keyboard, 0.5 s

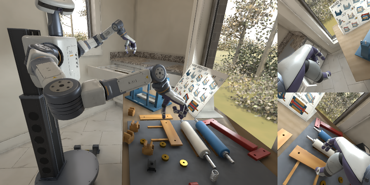R 168 321 581, 0 100 0, 99 0 11, 63, tips 15 8 124, 24 86 126, 6 86 125, -10 41 66, -22 39 60. L -63 107 1241, 0 100 0, -96 0 -27, 25, tips 15 -19 124, 15 -75 125, 6 -43 74, -10 -41 66, -22 -39 60. Base. Camera 1258, 2 35 94, 100 -4 0

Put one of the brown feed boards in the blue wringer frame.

R> f22 L> x1
